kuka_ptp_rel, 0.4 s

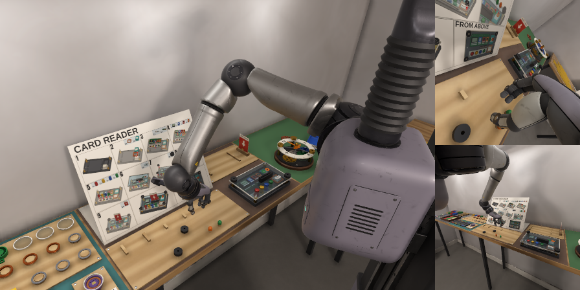R joints 106 17 33 99 101 75 -3, 415 -163 71, -1 0 -100, -31 -95 0, 28, tips 13 19 104, 20 60 105, 5 60 105, -9 34 55. Torso joints 838. Base. Camera 170 487 724, 25 -82 -52, -94 -32 6

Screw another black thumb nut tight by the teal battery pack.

PTP_REL {A1 -5.51, A2 -5.05, A3 1.36, A4 -8.56, A5 -0.29, A6 -0.07, A7 -2.59}
GRIP(27.8)
